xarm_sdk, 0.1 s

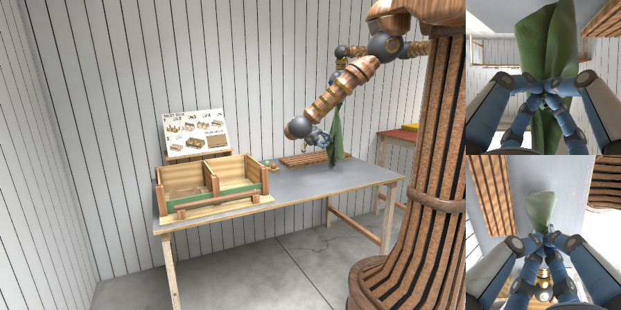R 597 23 490, 0 -1 -100, -69 72 0, 1, tips 0 -10 181, 11 1 180, 3 11 184, -10 -2 184. L 600 96 229, -2 -91 -42, 71 29 -64, 8, tips 0 15 174, 12 1 172, -1 -13 173, -12 2 172. Base. Camera -776 1164 683, 91 -28 -30, -31 -95 -7
right.set_servo_cartesian([597.2, 22.8, 490.4, -179.7, -0.2, -136.2])
right.set_gripper_position(5)
right.move_thumb(0.0, -10.2, 181.3)
right.move_index(10.8, 0.9, 180.3)
right.move_middle(3.2, 10.5, 183.9)
right.move_ring(-9.6, -2.5, 183.5)
left.set_servo_cartesian([599.5, 96.5, 229.1, -123.4, 39.5, 156.1])
left.set_gripper_position(35)
left.move_thumb(0.0, 14.5, 173.6)
left.move_index(12.2, 0.8, 172.2)
left.move_middle(-0.7, -13.2, 172.6)
left.move_ring(-12.1, 1.6, 172.4)
base.move(0.0, 0.0, 0.0)

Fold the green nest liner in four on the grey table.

right.set_servo_cartesian([597.5, 22.6, 491.0, -179.8, -0.1, -136.2])
right.set_gripper_position(0)
right.move_thumb(0.0, 26.8, 153.1)
right.move_index(-36.6, 0.1, 140.1)
right.move_middle(0.0, -46.3, 139.1)
right.move_ring(47.0, -0.2, 138.7)
left.set_servo_cartesian([599.3, 96.0, 228.2, -123.5, 39.5, 156.0])
left.set_gripper_position(0)
left.move_thumb(0.0, 8.6, 168.6)
left.move_index(0.2, -0.2, 163.2)
left.move_middle(0.3, -0.2, 163.6)
left.move_ring(-0.1, -0.4, 163.4)
base.move(0.1, 0.0, 0.0)
